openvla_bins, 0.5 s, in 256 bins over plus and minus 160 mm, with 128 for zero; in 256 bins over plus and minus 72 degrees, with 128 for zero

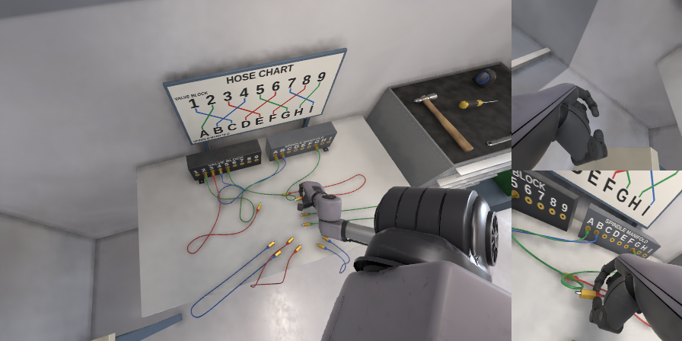R 197 114 908, -12 46 88, 0 -88 47, 0, tips 14 34 108, 21 54 109, 5 45 63, -12 43 56, -28 39 51. L -373 457 437, -49 30 82, 63 77 10, 12, tips 16 -28 108, 23 -66 109, 5 -43 74, -11 -40 66, -27 -38 59. Base. Head -58 62. Camera 896, 0 -47 -88

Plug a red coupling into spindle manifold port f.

153 101 125 128 128 128 0 128 128 128 128 128 128 128 128 128 128 128 128 128 129 128 128 128 128 128 128 128 31 128 128 128 128 128 128 128 128 128 128 128 128 128 128 128 128 128 128 128 128
